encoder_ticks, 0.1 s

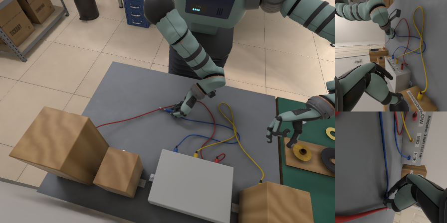R joints 116 10 -118 83 109 -110 123, 527 -50 13, -5 -71 -70, 100 -6 0, 1, tips 12 29 103, 13 50 104, 5 37 61. L joints 63 76 -42 92 123 -51 -74, 638 280 156, 71 -2 -71, 3 100 0, 26, tips 13 -13 105, 13 -66 105, 6 -37 62. Torso joints 173. Base. Camera 897 -2 635, -50 -9 -86, -23 97 3
3367,2166,703,2987,3283,795,3443,1,12,29,103,13,50,104,5,37,61,2769,2912,1565,3092,3446,1467,1203,26,13,-13,105,13,-66,105,6,-37,62,173,0,0,2048

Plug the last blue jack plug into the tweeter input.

3355,2170,711,2986,3274,785,3447,0,14,34,102,14,46,103,5,37,58,2770,2911,1565,3091,3446,1466,1203,26,13,-13,105,13,-66,105,6,-37,61,173,0,0,2048
